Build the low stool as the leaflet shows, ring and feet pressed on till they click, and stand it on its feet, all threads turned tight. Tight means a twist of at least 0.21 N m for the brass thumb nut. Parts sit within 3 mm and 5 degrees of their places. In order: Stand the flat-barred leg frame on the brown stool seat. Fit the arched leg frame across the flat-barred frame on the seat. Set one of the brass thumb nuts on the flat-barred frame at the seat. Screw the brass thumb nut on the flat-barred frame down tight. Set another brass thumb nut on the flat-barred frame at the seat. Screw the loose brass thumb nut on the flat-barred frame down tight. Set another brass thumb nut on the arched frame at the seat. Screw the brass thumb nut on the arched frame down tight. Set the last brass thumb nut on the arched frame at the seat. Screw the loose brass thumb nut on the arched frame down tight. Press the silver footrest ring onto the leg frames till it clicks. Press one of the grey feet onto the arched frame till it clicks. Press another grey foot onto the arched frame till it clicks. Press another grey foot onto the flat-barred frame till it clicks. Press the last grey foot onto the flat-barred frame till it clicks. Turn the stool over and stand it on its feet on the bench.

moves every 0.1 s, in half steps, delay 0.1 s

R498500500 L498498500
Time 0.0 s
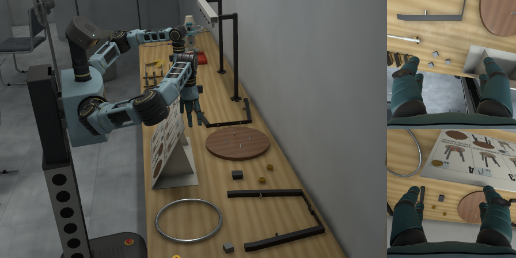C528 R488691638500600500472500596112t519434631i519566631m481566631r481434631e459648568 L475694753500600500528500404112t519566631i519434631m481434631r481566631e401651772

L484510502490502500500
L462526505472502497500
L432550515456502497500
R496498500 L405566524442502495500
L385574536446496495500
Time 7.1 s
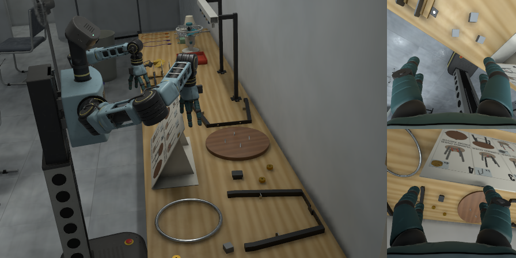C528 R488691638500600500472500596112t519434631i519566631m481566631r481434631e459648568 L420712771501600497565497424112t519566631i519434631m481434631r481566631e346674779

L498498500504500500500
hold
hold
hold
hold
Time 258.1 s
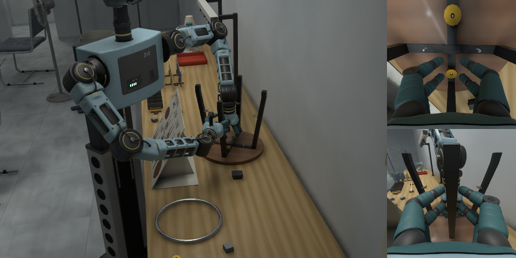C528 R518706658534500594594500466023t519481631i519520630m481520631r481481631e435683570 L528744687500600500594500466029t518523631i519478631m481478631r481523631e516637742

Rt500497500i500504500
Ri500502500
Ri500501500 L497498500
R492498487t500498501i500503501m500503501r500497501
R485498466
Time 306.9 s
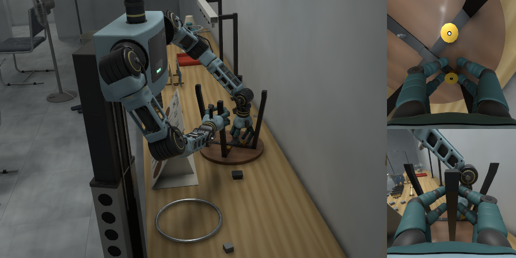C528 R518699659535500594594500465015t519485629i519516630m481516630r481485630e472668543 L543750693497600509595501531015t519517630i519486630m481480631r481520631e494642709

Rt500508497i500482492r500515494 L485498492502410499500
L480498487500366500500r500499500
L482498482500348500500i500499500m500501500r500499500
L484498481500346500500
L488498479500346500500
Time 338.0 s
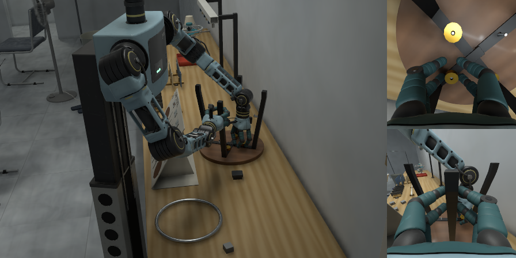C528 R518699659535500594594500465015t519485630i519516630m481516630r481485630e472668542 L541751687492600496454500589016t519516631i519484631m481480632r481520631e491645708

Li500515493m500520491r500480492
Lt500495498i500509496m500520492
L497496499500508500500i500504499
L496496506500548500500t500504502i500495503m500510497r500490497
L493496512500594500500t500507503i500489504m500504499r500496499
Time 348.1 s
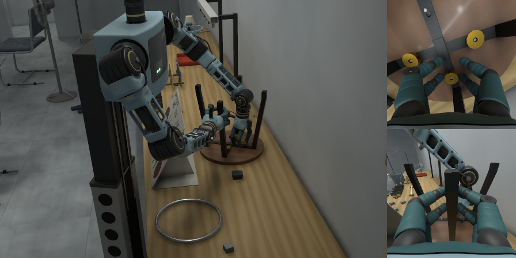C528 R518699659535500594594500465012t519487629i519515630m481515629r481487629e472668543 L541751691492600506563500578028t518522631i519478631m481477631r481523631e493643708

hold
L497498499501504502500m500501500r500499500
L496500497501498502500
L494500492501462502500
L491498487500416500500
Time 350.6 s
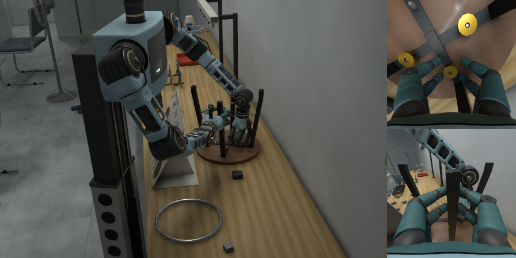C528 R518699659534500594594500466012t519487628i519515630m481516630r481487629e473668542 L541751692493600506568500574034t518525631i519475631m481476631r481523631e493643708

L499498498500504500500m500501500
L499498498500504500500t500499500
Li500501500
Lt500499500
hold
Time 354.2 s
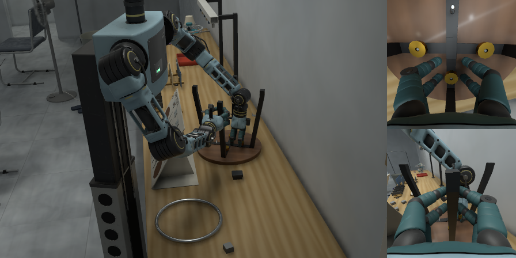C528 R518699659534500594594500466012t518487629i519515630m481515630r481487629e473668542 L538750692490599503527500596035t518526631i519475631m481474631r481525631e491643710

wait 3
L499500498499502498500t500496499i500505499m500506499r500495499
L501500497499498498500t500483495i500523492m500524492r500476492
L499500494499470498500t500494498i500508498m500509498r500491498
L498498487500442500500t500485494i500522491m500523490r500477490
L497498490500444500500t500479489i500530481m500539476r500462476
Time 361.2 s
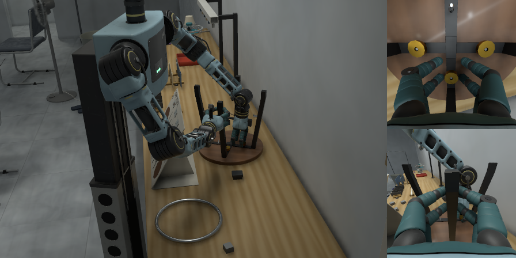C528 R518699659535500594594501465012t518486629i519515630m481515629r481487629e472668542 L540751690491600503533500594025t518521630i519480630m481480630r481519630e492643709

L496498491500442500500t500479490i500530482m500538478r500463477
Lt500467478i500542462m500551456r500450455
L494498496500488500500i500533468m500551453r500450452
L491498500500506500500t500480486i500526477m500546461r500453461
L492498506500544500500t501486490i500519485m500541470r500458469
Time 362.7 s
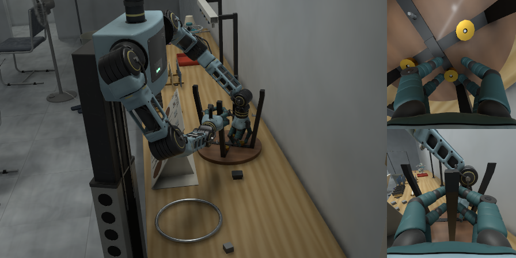C528 R518699659534500594594500466012t518486629i519515630m481515629r481486629e473667543 L541751693494600507574500567032t519525631i519476630m481478631r481521631e493643709

L501498497500502500500t500499500i500501500r500499499
L499498498500502500500t500499500
L497498499500504500500t500499500i500501500r500499500
Lt500499500
L497498499500504500500t500499500
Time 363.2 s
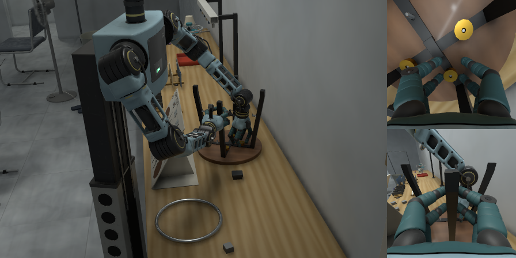C528 R518699659534500594594500466012t518486629i519515630m481515629r481486629e473667542 L541751692493600507576500566032t519524631i519476631m481477631r481523631e493643708

Lt500499500i500501500
hold
hold
L493496495502464499500t500501500i500499500m500498500r500502500
L488496493502426499500
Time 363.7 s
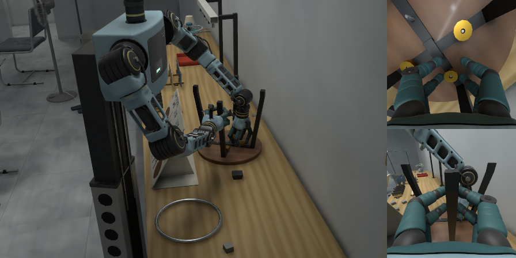C528 R518699659534500594594500466012t518486629i519515630m481515629r481486629e473667542 L541751692493600507577500564030t519523631i519477631m481477631r481523631e493643708

L484496490502396499500
L483496488500384500500t500501500
L488496484500380500500
L492498484500386500500
L496498487500416500500
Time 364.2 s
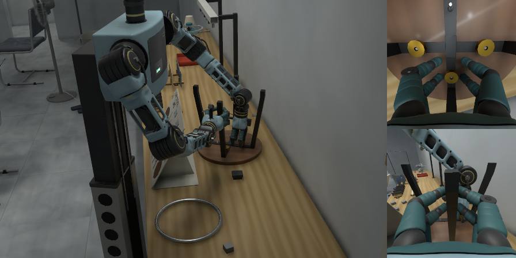C528 R518699659534500594594500466012t518486629i519515630m481515629r481486629e473667542 L539750691491600503524500597032t519524631i519476631m481475631r481525631e491643709

hold
hold
hold
hold
hold
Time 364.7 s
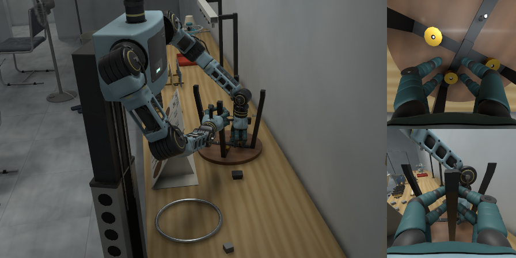C528 R518699659534500594594500466012t518486629i519515630m481515629r481486629e473667542 L538750689490600499488500599032t519525631i519476631m481475631r481525631e491644709

hold
L498500501499520498500t500496499i500504500m500505499r500495499
L499502503499536498500t500488496i500516495m500517494r500482494
L499500503499536498500t500489500i500509500m500510500r500489500
L498500501500526500500t500494499i500507498m500508498r500492498
Lt500485493i500525487m500531485r500470485
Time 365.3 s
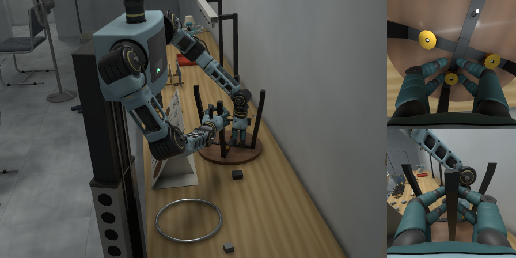C528 R518699659534500594594500466012t518486629i519515630m481515629r481486629e473667542 L539751690491600500503500600012t519514630i519486629m481480631r481519631e491644709

L498500501500514500500t500472480i500541465m500548461r500452461
L501500506500546500500t500470476i500542458m500552450r500449450
L503498512500586500500t500477482i500532469m500550454r500450454
L512496514499618498500t500483488i500525479m500545465r500456465
L518496514501626497500t500486490i500521482m500541470r500461470
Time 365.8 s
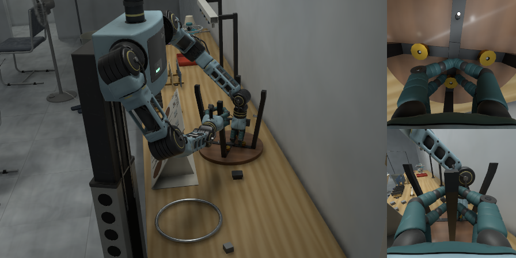C528 R518699659534500594594500466012t518486629i519515630m481515629r481486629e473667543 L537751691490599503533500595000t519507625i519498623m481487628r481510628e491644709

L518494509501596497500t500493495i500512491m500523484r500482486
Rt500534478i500453447m500453448r500549450 L509496505501558497500t500507503i500492503m500502499r500503501
L504496500499526498500t500517506i500477508m500484505r500520507
L503498496499512498500t500518506i500476508m500482505r500522507
L503498496500506500500t500512504r500522507
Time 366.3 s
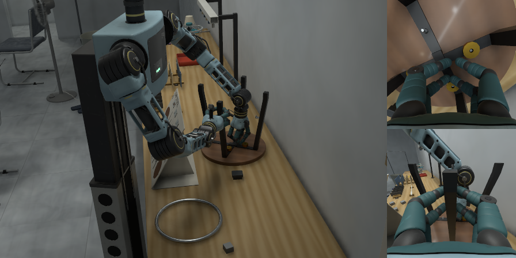C528 R519699659535500594594500465012t518485630i519514629m481514629r481485630e472668543 L540751693494600507575500566014t519518629i519488627m481487628r481508626e492642709

L499498498500504500500t500504501i500492502m500492502r500514503
L497498499500504500500t500499500r500504501
Lm500500501
L497498499i500501500r500498500
Lt500499500m500501500
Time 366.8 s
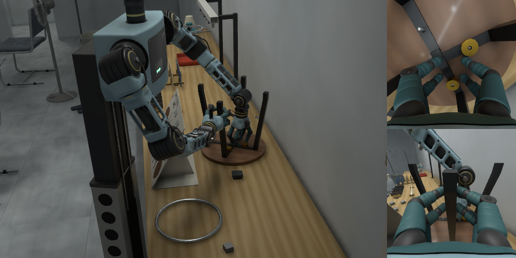C528 R518699659535500594594500465012t518485630i519514629m481514629r481485630e472668543 L540751693494600507577500564033t519525631i519475631m481476631r481525631e493642709

Lt500499500
hold
Lt500499500i500501501
Lt500499500m500501500r500499500
Lt500502500i500498501m500498500r500502500
Li500498500
hold
Li500498500
L497494499
L497486499
Rt500535478i500453448m500453449r500549449 L497478499
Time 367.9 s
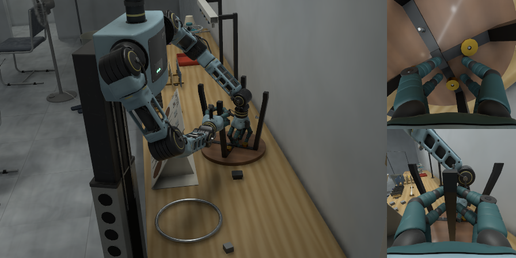C528 R518699659535500594594500465012t518485630i519514629m481514629r481485630e472668543 L540751693494600507577500564035t519526631i519474631m481475631r481525631e492642709

L497470499
L497470499
hold
hold
hold
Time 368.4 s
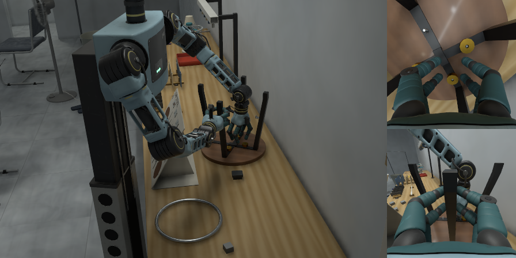C528 R518699659535500594594500465012t518485630i519514629m481514629r481485630e472668543 L540746693494600507577500564035t519526631i519474631m481475631r481525631e492639712

hold
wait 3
L499498494500486500500
L503498487502468499500
L506500481502450499500
L507500479502440499500
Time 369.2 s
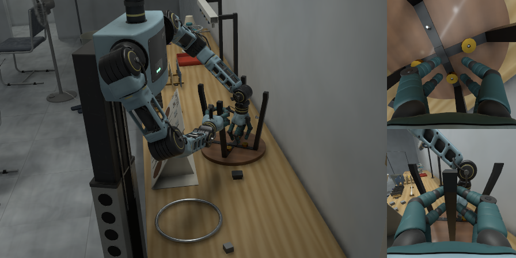C528 R518699659535500594594500465012t518485630i519514629m481514629r481485630e472668543 L541746692493600507571500571035t519526631i519474631m481475631r481525631e492639711

L506504479500442500500
Rt500535477i500452449m500453450r500549448 L505508482500450500500
L503514487500466500500
L500518491
L498520496
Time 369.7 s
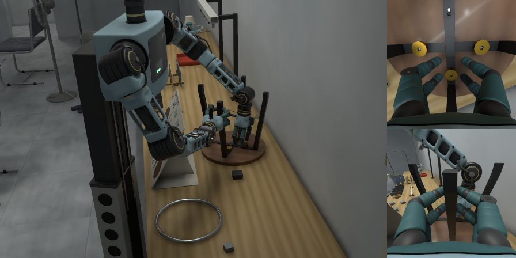C528 R518699659535500594594500465012t518485630i519514629m481514629r481486630e472668543 L542748689491600504543500590035t519526631i519474631m481475631r481525631e493643709

L496518497
L497512499
hold
hold
hold
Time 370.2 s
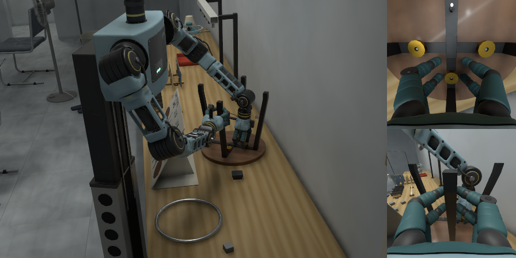C528 R518699659535500594594500465012t518485630i519514629m481514629r481486630e472668543 L542751688491600504542500591035t519526631i519474631m481475631r481525631e493645707

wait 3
L497498499500502500500t500496499i500506498m500507498r500494498
L497498499500500500500t500484495i500524492m500524491r500477492
L496498495500472500500t500493498i500511497m500511497r500490497e504498500
Rm500453451 L496498491500446500500t500485495i500523491m500524490r500477491
L496496491500446500500t500479489i500530480m500539475r500461476
L496498495500468500500t500469478i500540462m500551454r500449455
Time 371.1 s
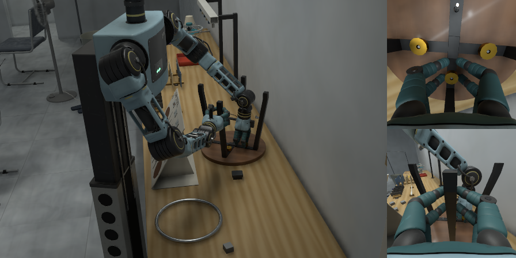C528 R518699659535500594594500465012t518485630i519514629m481514629r481486630e472668543 L542751688491600503531500595008t519514628i519490627m481481630r481519629e494645707

Lt500477484i500531472m500549457r500451458
L492498502500506500500t500483489i500523481m500543466r500456467
L492498506500544500500t500489493i500516488m500537475r500462475
L493498512501584502500t500494497i500509494m500531482r500469483
L497498517501618502500t500500499i500501499m500523489r500477489
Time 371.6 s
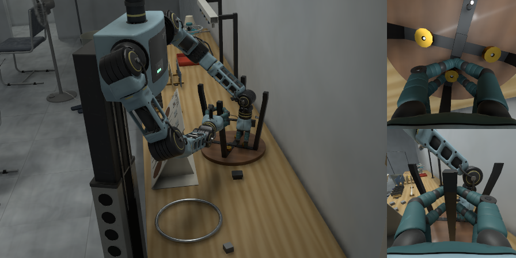C528 R518699659535500594594501465012t518485630i519514629m481514629r481485630e472668542 L543751687491600502524500597000t519508625i519499622m481484629r481517629e494645707

L500498518501626502500t500503501i500496501m500518492r500481492
Rt501535476i500452450m500453452r500549447 L498498514503598501500t500506502i500491503m500513495r500487495
L495498513503560501500t500511504i500483506m500501499r500499500
Lt500513505i500479508m500493502r500508503
L495498507500514500500m500491502r500510503
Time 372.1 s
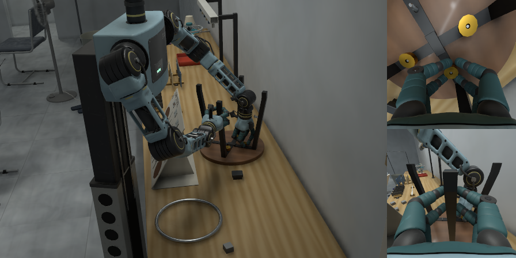C528 R518699659534500594594500466012t519485630i519514629m481514629r481486630e472668543 L544751689494600507579500561008t519515628i519491625m481486629r481514628e495644707

L495498504500508500500i500491503m500492502r500510503
L500498500500506500500t500501500i500497501r500505501
Lm500499500r500501500
L499498498502504499500t500499500m500501500
Li500501500
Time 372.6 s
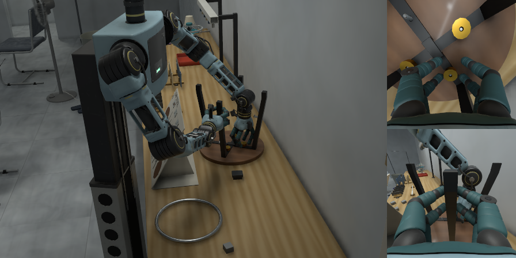C528 R518699659534500594594500466012t519485630i519514629m481514629r481486630e473668542 L544751690494600508583500556032t519524631i519476631m481476631r481524631e495643707

hold
L497498499500502500500t500499500
hold
hold
hold
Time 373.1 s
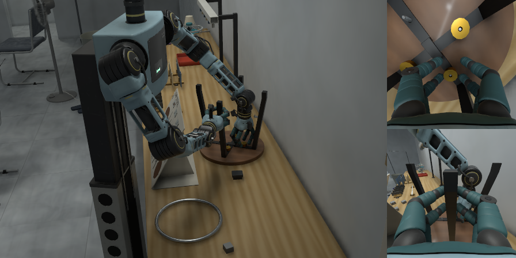C528 R518699659534500594594500466012t519485630i519514629m481514629r481486630e473668542 L544751690495600508584500554031t519524631i519477631m481477631r481523631e495643707

Lt500502500i500498500m500497500r500503500
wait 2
Lr500501500
L498494496
L498486496
L499478498
Rt499535476i500452451m500452453r500549446 L497470499
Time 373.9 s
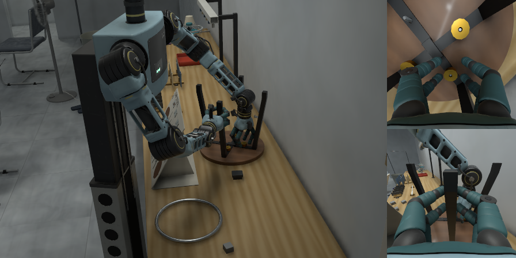C528 R518699659534500594594500466012t519485630i519514629m481514629r481486630e473668542 L544751690495600508584500554034t519525631i519475631m481474631r481526631e495643707

L497470499
hold
hold
hold
hold
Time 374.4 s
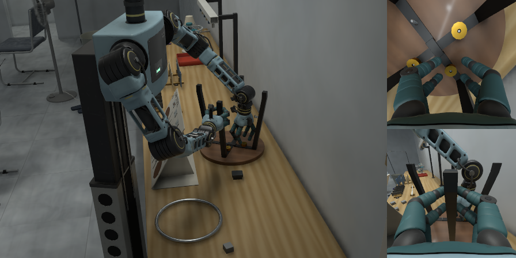C528 R518699659534500594594500466012t518485630i519514629m481514629r481486630e473668542 L544746690495600508584500554034t519525631i519475631m481474631r481526631e494640710

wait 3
L496498497500482500500
L492500497500462500500
L488500495500440500500
L486500494500428500500
L486502494499422498500
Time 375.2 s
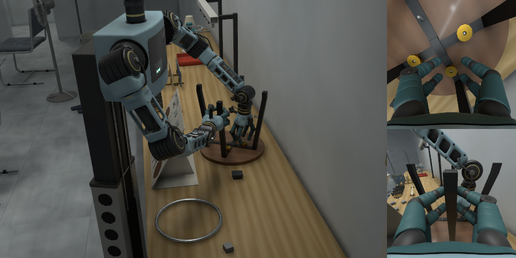C528 R518699659534500594594500466012t518485630i519514629m481514629r481486630e473668542 L543746690493600507574500567034t519525631i519475631m481474631r481526631e494641710

L486506494500426500500
L489512496500446500500
L494518496
L496522497
L498520496
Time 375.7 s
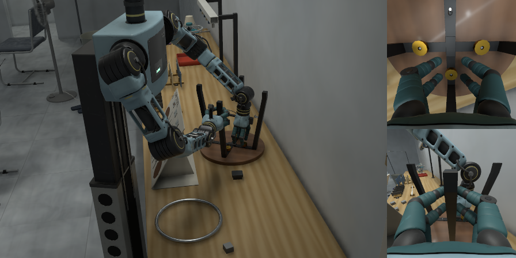C528 R518699659534500594594500466012t518485630i519514629m481514629r481486630e473668542 L541748689491600504539500592034t519525631i519475631m481474631r481526631e493642709

L497514499
Ri500452452r500548445
hold
hold
hold
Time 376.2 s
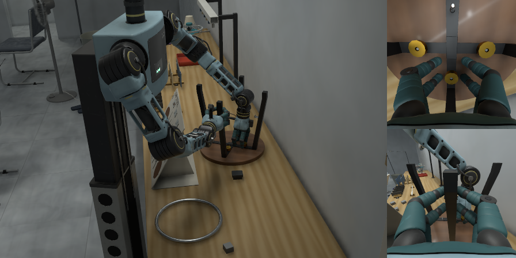C528 R518699659534500594594500466012t518485630i519514629m481514629r481486630e473668542 L541751689491600503538500593034t519525631i519475631m481474631r481526631e493644708

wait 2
L499498498502502499500t500496499i500505499m500506499r500494499
L499498498501500497500t500485495i500522493m500523492r500477492
L499498494501474497500t500494499i500508499m500509498r500491498
L496498493500448500500t500486495i500521492m500522491r500478491
L496498493500450500500t500479490i500530481m500538477r500462477
L497498495500470500500t500468477i500542460m500551454r500449454
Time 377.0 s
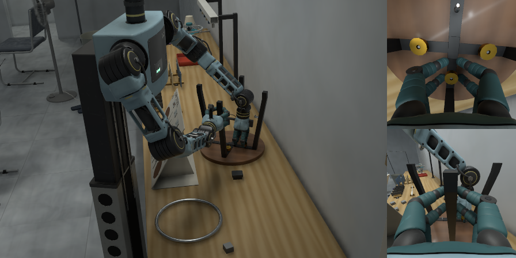C528 R518699659534500594594500466012t518485630i519514629m481514629r481486630e473668542 L541751689491600503528500596010t519515628i519489628m481481630r481519630e493644708

Lt500475481i500533467m500551452r500449453
L502498499499506498500t499480486i500527476m500548461r500453461
L508496503499544498500t499486491i500520484m500541470r500460471
L511496508499584498500t499491494i500513490m500536477r500466478
L514496511499618498500t500497498i500505496m500528485r500473486
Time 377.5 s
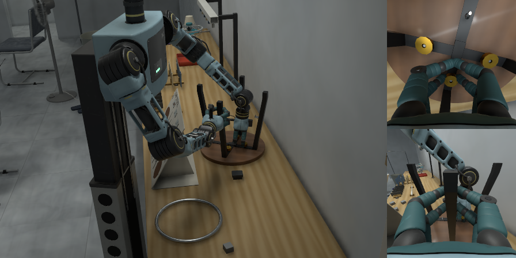C528 R518699659535500594594500465012t518486630i519514629m481514629r481486630e473668543 L540751689490600502521500598000t519508625i519499622m481483629r481516629e492645708

L519496511499626498500t500500499i500501498m500524488r500478489
Rt501535475m500452454r500548444 L517496507499598498500t500504502i500495502m500518493r500484493
L513496500499560498500t500511504i500484506m500502499r500499499
L508496494499528498500t500516505i500477508m500492502r500508502
L506496490499514498500t500513505m500490503r500510503
